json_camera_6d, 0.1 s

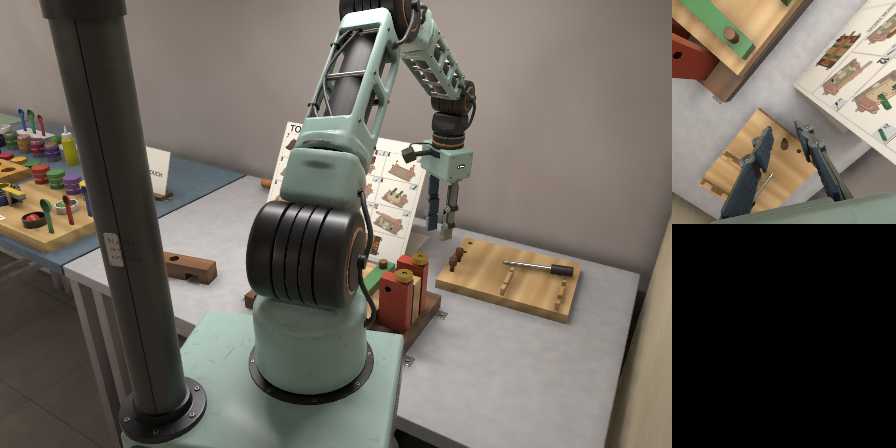R 223 3 1164, -1 89 46, -45 -41 80, 40. Base. Camera 1500, 0 -89 -45
{"arm": {"position": [0.223, 0.003, 1.164], "rotation": [-0.895, 0.197, -0.400, -0.446, -0.411, 0.795], "gripper": 0.040}, "base": [0.000, 0.000, 0.000]}

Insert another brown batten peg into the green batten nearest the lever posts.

{"arm": {"position": [0.262, 0.002, 1.174], "rotation": [-0.924, 0.175, -0.341, -0.383, -0.420, 0.823], "gripper": 0.040}, "base": [0.000, 0.000, 0.000]}
